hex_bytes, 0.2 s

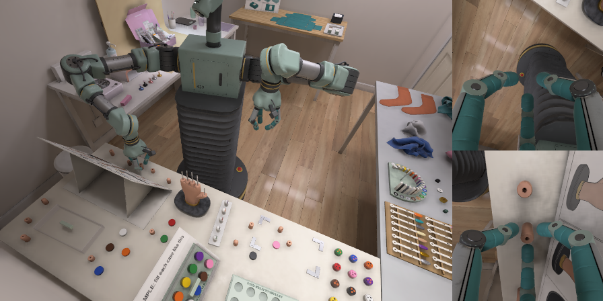R -345 810 646, 0 100 0, -78 0 -63, 28, tips 0 -22 147, 19 11 147, -19 11 147. L 156 520 617, 0 100 0, -82 1 -58, 28, tips 0 22 147, 19 -11 147, -19 -11 147. Base. Camera 844, 4 73 68, 100 -6 0

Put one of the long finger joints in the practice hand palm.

800800800800800800D6A8008457FC7D27ED80082F7E3804800800800800800800CD5800800800800800800800800800800800800
